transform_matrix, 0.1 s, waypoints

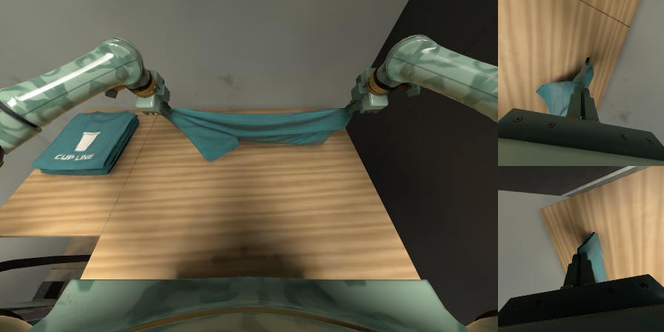R 627 -342 217, 43 1 -90, -90 0 -43, 4. L 624 278 212, 42 1 -91, 91 1 42, 4. Base. Head 0 55. Camera 146 0 564, 57 0 -82, 0 -100 0
right matrix: 0.006 -0.902 0.432 0.627 -1.000 -0.004 0.005 -0.342 -0.003 -0.432 -0.902 0.217; gripper: 0.004
left matrix: -0.010 0.906 0.424 0.624 1.000 0.006 0.009 0.278 0.006 0.424 -0.906 0.212; gripper: 0.004
base: 0.000 0.000 0.000
head: 0.001 0.958

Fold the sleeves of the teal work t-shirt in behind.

right matrix: -0.010 -0.836 0.549 0.650 -1.000 0.011 0.000 -0.334 -0.006 -0.549 -0.836 0.272; gripper: 0.000
left matrix: -0.008 0.881 0.473 0.654 1.000 0.006 0.005 0.285 0.002 0.473 -0.881 0.266; gripper: 0.001
head: 0.011 0.946
